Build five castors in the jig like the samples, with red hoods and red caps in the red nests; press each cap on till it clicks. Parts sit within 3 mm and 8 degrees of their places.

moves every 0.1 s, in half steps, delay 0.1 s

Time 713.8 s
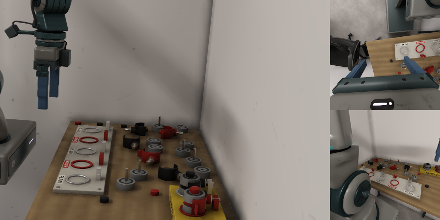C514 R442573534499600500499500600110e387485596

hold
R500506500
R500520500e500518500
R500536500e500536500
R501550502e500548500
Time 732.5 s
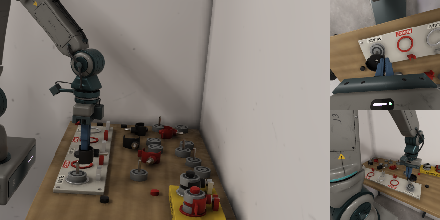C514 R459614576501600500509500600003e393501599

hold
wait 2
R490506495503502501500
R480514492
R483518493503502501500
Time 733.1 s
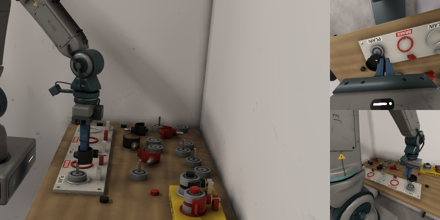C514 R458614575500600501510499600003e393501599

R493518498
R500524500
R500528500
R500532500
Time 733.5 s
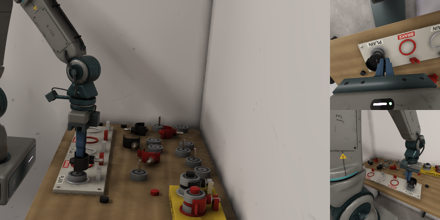C514 R457619575499600502510498599004e395501598

R500532500
R500528500
R500520500
R500510500
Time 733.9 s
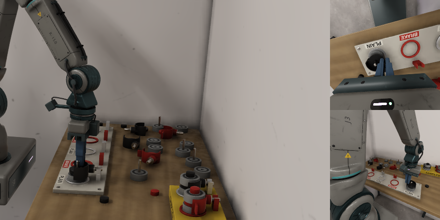C514 R457625575500600502510498599003e400502597

hold
hold
R500500500500500500511
hold
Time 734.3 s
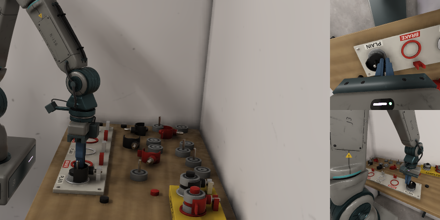C514 R457626575500600502510498599004e402502597

hold
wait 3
R502482499
R507462502
R531450510
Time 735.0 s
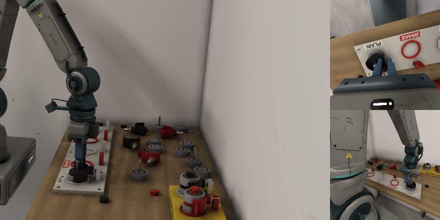C514 R457625575499600502510498599014e401502597

R560454521500500500516
R589470530
R600486533501500497517
R605500535501500496500
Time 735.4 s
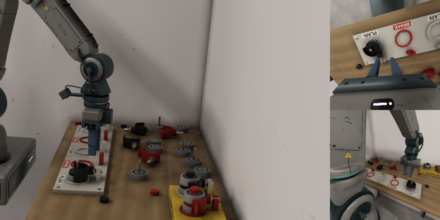C514 R468616578500600501510499599030e402502599

R607506535498500494517
R608508536499500496500
R607508535499500496500
R607506533500500494500
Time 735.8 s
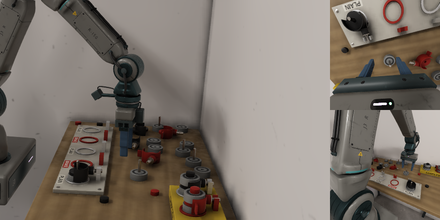C514 R489617585502600501510499599063e417507599

R607506535
R605506535500500494500
R607508535
R605506535498500494500
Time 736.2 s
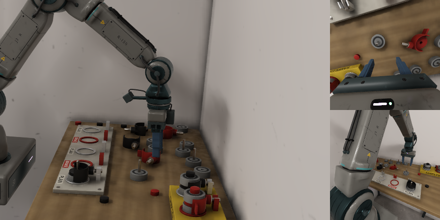C514 R511618591505600500510499599063e432515601

R607506535
R600506533499500496500
R590506528
R567506521501500496500
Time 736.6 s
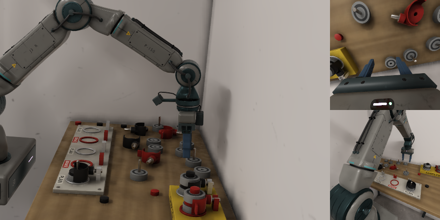C514 R533619598507600499510500599063e447526604

R545504514
R521500505
R507498502
hold
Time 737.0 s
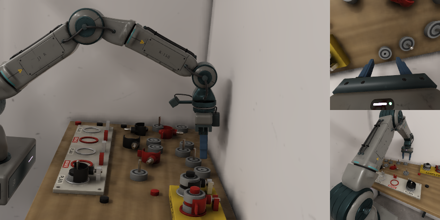C514 R543620601509600499510500599063e454534605

hold
hold
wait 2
R500518500
R500536500
